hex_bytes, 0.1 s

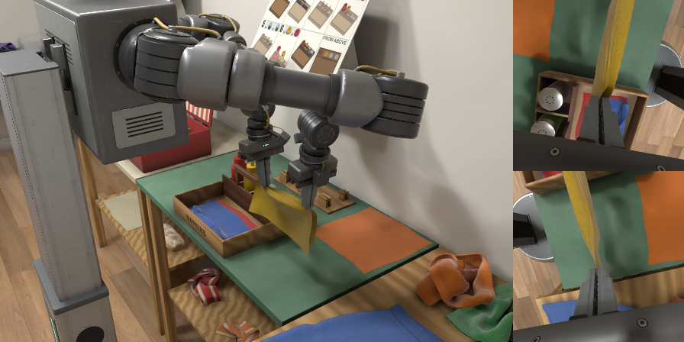R 103 619 1089, -8 99 15, 85 -1 53, 2. L 2 639 1247, 6 99 -10, -84 0 -54, 3. Base. Camera 842, -1 44 90, 100 3 0

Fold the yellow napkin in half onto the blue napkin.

89780F7F880581A804FB876C7FA7EE800800800F69800800800
